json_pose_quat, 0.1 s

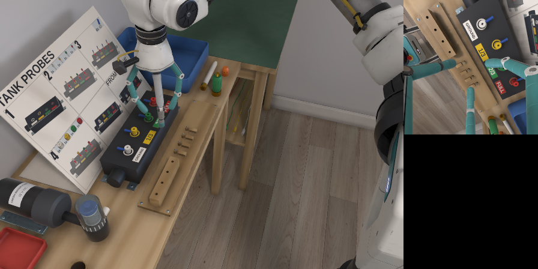R 558 -104 162, 1 0 -100, 62 -78 1, 59, tips 0 -36 200, 31 18 200, -31 18 200. Base. Camera 204 397 741, 29 -61 -73, -90 -44 1
{"arm": {"position": [0.558, -0.104, 0.162], "rotation": [0.001, 0.944, 0.330, 0.004], "gripper": 0.059, "thumb": [0.000, -0.036, 0.200], "index": [0.031, 0.018, 0.200], "middle": [-0.031, 0.018, 0.200]}, "base": [0.000, 0.000, 0.000]}

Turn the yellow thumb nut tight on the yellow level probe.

{"arm": {"position": [0.521, -0.110, 0.186], "rotation": [0.000, 0.944, 0.330, -0.001]}}
